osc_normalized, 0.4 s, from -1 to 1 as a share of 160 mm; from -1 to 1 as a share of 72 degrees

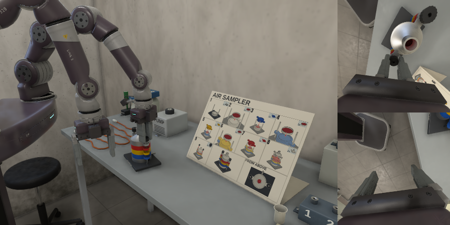R 332 -67 148, 0 0 -100, 89 46 0, 92. L 476 106 129, 0 0 -100, 66 75 0, 24. Base. Camera 556 -794 523, 1 95 -31, 100 -2 -3

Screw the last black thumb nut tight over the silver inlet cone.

[0.000, 0.000, 0.000, 0.000, 0.000, 0.000, -0.95, 0.000, 0.000, 0.000, -0.001, 0.000, -0.661, 0.59, 0.000, 0.000, 0.000]
